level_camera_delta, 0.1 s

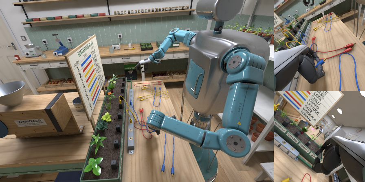R -2 476 1050, -36 93 -1, -93 -36 -3, 12, tips 17 28 106, 18 66 108, 6 44 74. L 70 608 507, 24 97 1, 43 -10 -90, 0, tips 17 -35 105, 19 -57 108, 6 -43 65. Base. Camera 652, -4 54 84, 100 7 0

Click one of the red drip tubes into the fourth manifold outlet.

R500500500500500500501t500499501i500500500m500500500 L520487536492475478500t503483491i503517489m500500499 B500500500
